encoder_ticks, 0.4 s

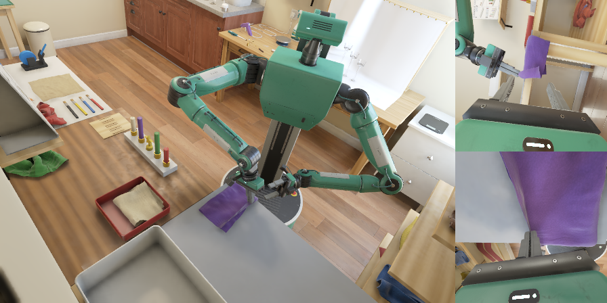R joints 91 27 -106 101 88 -59 99, 565 -23 831, 6 26 -96, -41 -87 -27, 2. L joints 29 46 -87 121 -72 -42 18, 444 38 782, 77 -64 0, 0 1 -100, 71. Torso joints 575. Base. Camera 1306 21 1727, -72 -17 -67, -35 92 14
3080,2358,841,3202,3050,1380,3172,2,2374,2568,1057,3420,1228,1572,2249,71,575,0,0,2048

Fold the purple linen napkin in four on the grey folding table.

3109,2314,836,3165,3102,1284,3169,0,2374,2568,1057,3420,1228,1572,2249,71,575,0,0,2048
